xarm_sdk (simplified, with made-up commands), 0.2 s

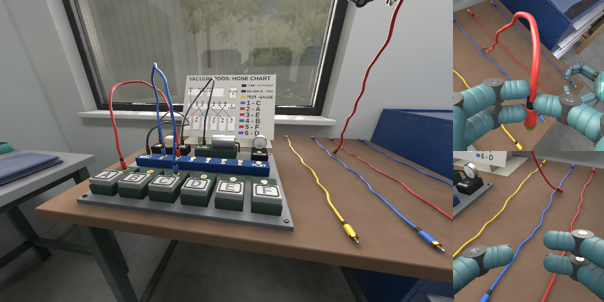R 425 -438 167, 83 31 -47, 35 -94 -2, 25, tips 0 -22 129, 12 20 131, -12 21 131. L 496 -245 384, 27 -68 -68, -81 -55 22, 3, tips 0 12 129, 12 -6 132, -12 -8 130. Base. Head 0 23. Camera 200 0 251, 92 0 -39, 0 -100 0
right.set_servo_cartesian([425.4, -437.7, 167.1, -178.1, -62.0, 18.6])
right.set_gripper_position(169)
right.move_thumb(0.0, -21.6, 129.3)
right.move_index(11.5, 20.5, 130.5)
right.move_middle(-11.5, 20.5, 130.6)
left.set_servo_cartesian([495.8, -244.8, 383.6, 161.8, -44.6, -43.0])
left.set_gripper_position(17)
left.move_thumb(0.0, 12.3, 129.3)
left.move_index(11.5, -6.3, 131.6)
left.move_middle(-11.5, -8.4, 130.2)
base.move(0.0, 0.0, 0.0)
head.move(0.0, 23.1)

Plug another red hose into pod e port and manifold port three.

right.set_servo_cartesian([426.2, -437.4, 166.8, -178.0, -61.7, 18.5])
right.set_gripper_position(173)
right.move_thumb(0.0, -21.9, 130.0)
right.move_index(11.5, 20.2, 130.7)
right.move_middle(-11.5, 20.9, 130.9)
left.set_servo_cartesian([492.4, -237.0, 412.0, 161.9, -42.8, -44.1])
left.set_gripper_position(0)
left.move_thumb(0.0, 1.5, 122.6)
left.move_index(11.5, 4.5, 125.1)
left.move_middle(-11.5, -0.8, 126.1)
